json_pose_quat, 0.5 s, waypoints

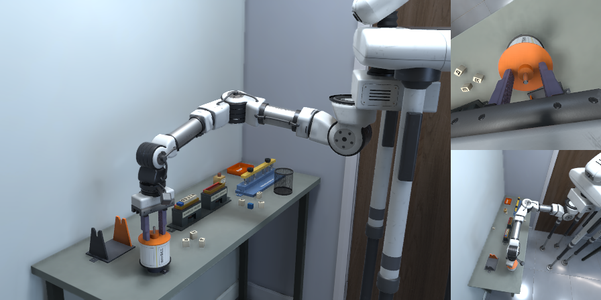R 757 229 111, 1 0 -100, 57 82 1, 43. Base. Camera 354 1330 704, 18 -94 -29, -98 -19 1
{"arm": {"position": [0.757, 0.229, 0.111], "rotation": [0.002, 0.298, 0.955, 0.003], "gripper": 0.043}, "base": [0.000, 0.000, 0.000]}

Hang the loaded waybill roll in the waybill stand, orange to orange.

{"arm": {"position": [0.756, 0.230, 0.115], "rotation": [0.085, 0.322, 0.942, -0.038], "gripper": 0.110}}
